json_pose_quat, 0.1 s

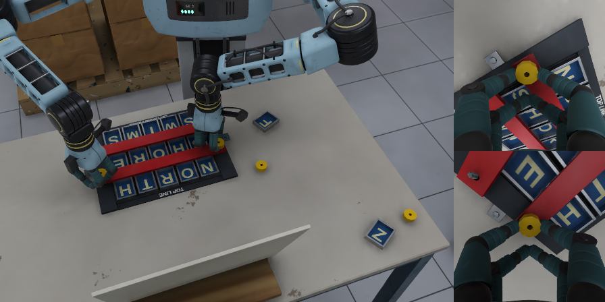R 453 -268 40, 1 0 -100, 47 88 0, 20, tips 18 -17 130, 19 19 130, -19 5 126, -19 -5 126. L 345 0 39, 0 0 -100, 98 -22 0, 20, tips 20 15 129, 19 -21 131, -19 -5 126, -19 5 126. Base. Camera 1066 32 900, -63 1 -78, 2 100 0
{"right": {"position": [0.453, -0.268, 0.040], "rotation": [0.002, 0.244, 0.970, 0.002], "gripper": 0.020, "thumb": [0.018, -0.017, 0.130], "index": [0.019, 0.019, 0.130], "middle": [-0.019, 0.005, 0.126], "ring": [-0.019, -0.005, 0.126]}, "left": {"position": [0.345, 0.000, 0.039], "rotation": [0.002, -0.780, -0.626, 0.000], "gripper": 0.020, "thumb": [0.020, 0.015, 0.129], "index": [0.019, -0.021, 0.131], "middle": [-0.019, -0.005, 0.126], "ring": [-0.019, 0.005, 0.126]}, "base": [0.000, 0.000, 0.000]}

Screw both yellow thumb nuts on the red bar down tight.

{"right": {"position": [0.453, -0.269, 0.045], "rotation": [0.002, 0.249, 0.968, 0.001], "gripper": 0.017, "thumb": [0.018, -0.019, 0.130], "middle": [-0.019, 0.006, 0.126]}, "left": {"position": [0.345, 0.000, 0.044], "rotation": [0.002, -0.786, -0.618, -0.003], "gripper": 0.018, "thumb": [0.020, 0.016, 0.129], "index": [0.019, -0.022, 0.131], "middle": [-0.019, -0.006, 0.126], "ring": [-0.019, 0.006, 0.126]}}
